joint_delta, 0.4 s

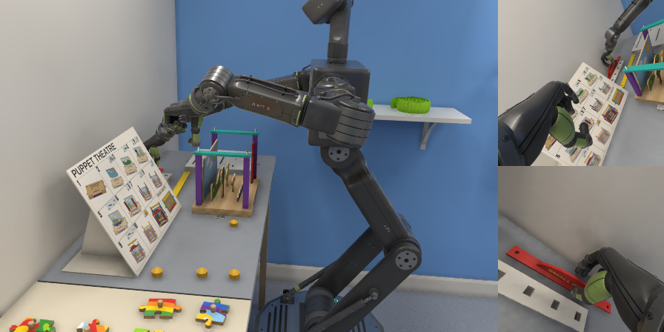R joints 76 7 -93 51 51 -54 58, 672 -35 853, 0 0 -100, 100 1 0, 26, tips 15 26 125, 24 67 126, 6 68 125, -10 41 66, -21 39 60. L joints 79 96 -66 103 123 -58 -38, 423 407 1101, 20 -17 -96, -73 63 -26, 26, tips 16 -18 107, 16 -76 108, 6 -43 74, -10 -40 66, -21 -39 59. Torso joints 431. Base. Camera 148 1484 1413, 9 -94 -32, -99 -11 2

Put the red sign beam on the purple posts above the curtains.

R491496499490493509501499t500500500i500500500m501499500r500500500l500500500 L500500500500500500500501t500500500i500500500m500499499r500500499l500500500 B500500500
